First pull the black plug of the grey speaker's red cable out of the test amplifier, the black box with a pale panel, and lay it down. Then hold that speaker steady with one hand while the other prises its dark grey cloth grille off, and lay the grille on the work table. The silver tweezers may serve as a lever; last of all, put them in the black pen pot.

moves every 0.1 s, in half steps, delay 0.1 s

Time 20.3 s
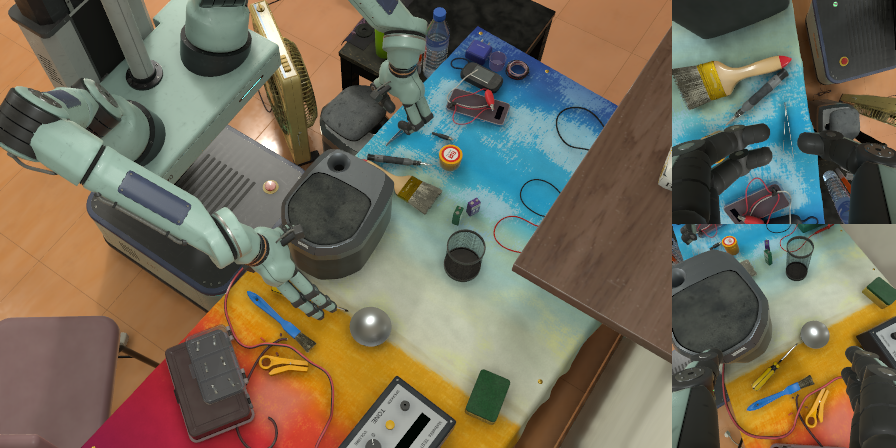C562 R466863420542588521542502409152t500407677i515590678m485590678e363763436 L516896525499600499432500573030t500527658i515475660m485475660e460762547

R507478571497460500500 L500530500502500496500
R507480571497460500500 L500512500
R512486574497462500500e513504497 L500502500
R519494581500462500500
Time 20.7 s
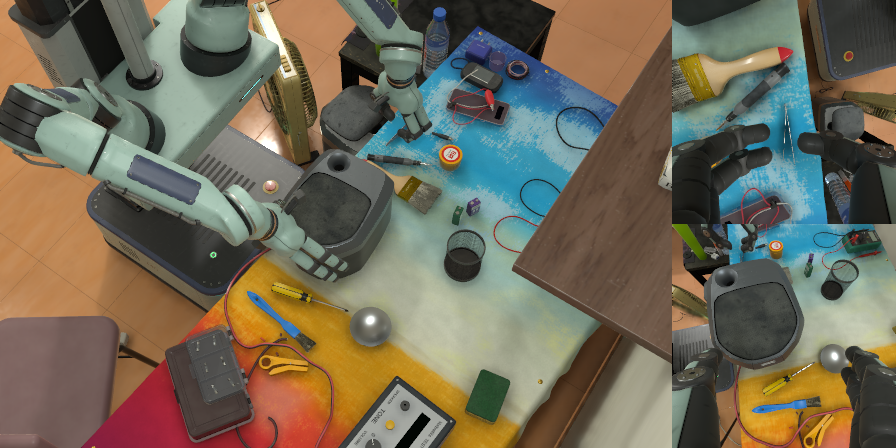C562 R468859438534589531569499427152t500407677i515590678m485590678e364762437 L516901525500600500432500573030t500527658i515475660m485475660e461764545

R529508581500462500500
R539520581500466500500
R538526569500474500500
R531522550500484500500
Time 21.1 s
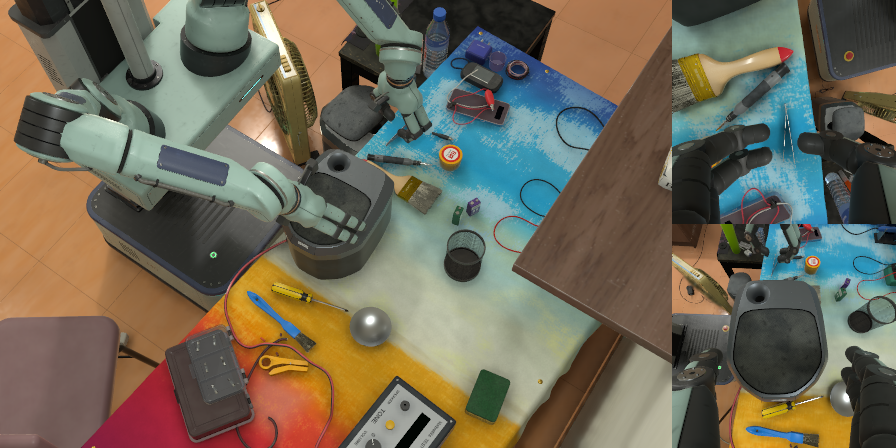C562 R474862452526589537582500443152t500407677i515590678m485590678e374766435 L516901525500600500432500573030t500527658i515475660m485475660e461764545

R518512527500492500500
R507504510500496500500
R501500502
R500500500
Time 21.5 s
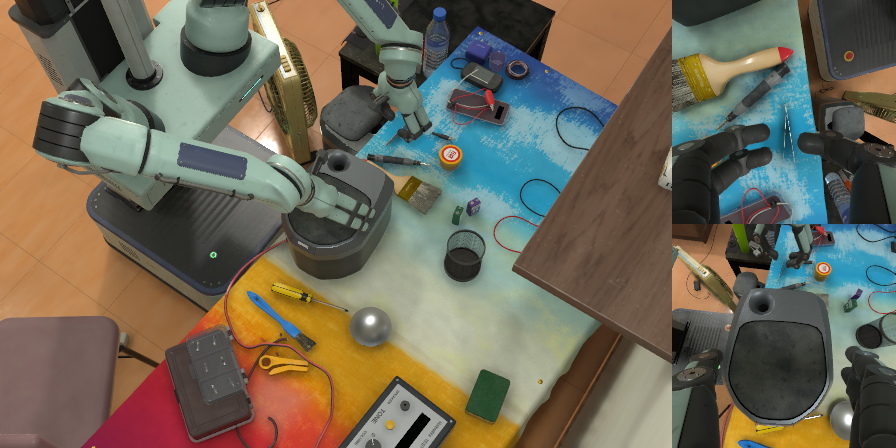C562 R476864455524589538585500447152t500407677i515590678m485590678e378768435 L516901525500600500432500573030t500527658i515475660m485475660e461764545

hold
Rm500501500
Rt500496498i500505498m500505498
Rt500487491i500514492m500514492
Rt500478484i500523486m500522486
Rt500477482i500523484m500523484
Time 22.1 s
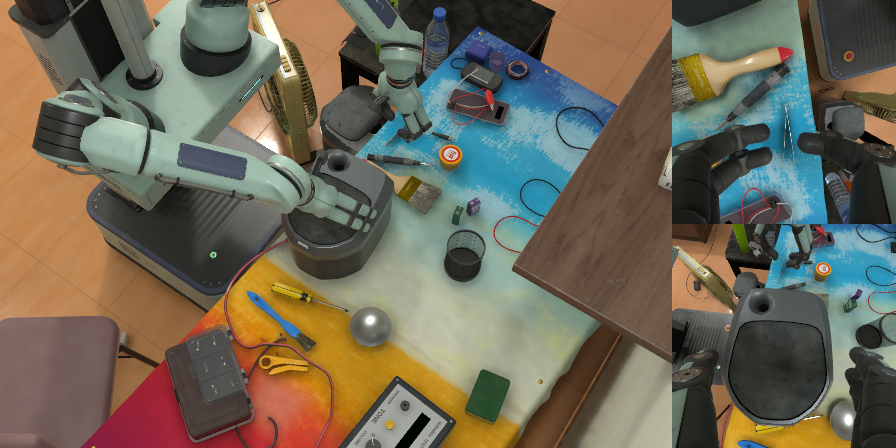C562 R476864455525589538585500447152t500396669i515602672m485602672e378768435 L516901525500600500432500573030t500527658i515475660m485475660e461764545

Ri500517488m500517488
Rt500493493
hold
Ri500501499
